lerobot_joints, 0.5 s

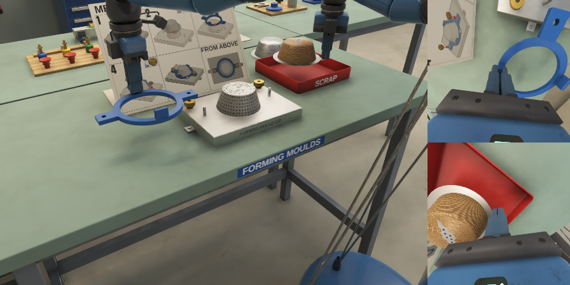R joints 30 -8 108 0 -100 -137, 346 -368 79, 0 1 -100, -96 -28 0, 1. L joints -5 40 48 0 -88 67, 654 161 121, 0 0 -100, -88 48 0, 7. Torso joints 845. Base. Camera 87 752 478, 43 -72 -55, -86 -50 -2
{"right_j1.pos": 30.2, "right_j2.pos": -7.8, "right_j3.pos": 107.7, "right_j4.pos": 0.5, "right_j5.pos": -100.0, "right_j6.pos": -136.6, "right_grip.pos": 1, "left_j1.pos": -5.4, "left_j2.pos": 39.8, "left_j3.pos": 48.0, "left_j4.pos": 0.1, "left_j5.pos": -87.9, "left_j6.pos": 66.6, "left_grip.pos": 8, "t1.pos": 845.0, "forward.pos": 0.0, "left.pos": 0.0, "turn_left.pos": 0.0}

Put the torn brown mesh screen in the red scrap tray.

{"right_j1.pos": 31.7, "right_j2.pos": -7.0, "right_j3.pos": 96.5, "right_j4.pos": 0.1, "right_j5.pos": -89.3, "right_j6.pos": -138.1, "right_grip.pos": 0, "left_j1.pos": -5.5, "left_j2.pos": 39.9, "left_j3.pos": 47.9, "left_j4.pos": -0.1, "left_j5.pos": -88.2, "left_j6.pos": 66.7, "left_grip.pos": 0, "t1.pos": 845.1, "forward.pos": -0.1, "left.pos": 0.0, "turn_left.pos": 0.0}
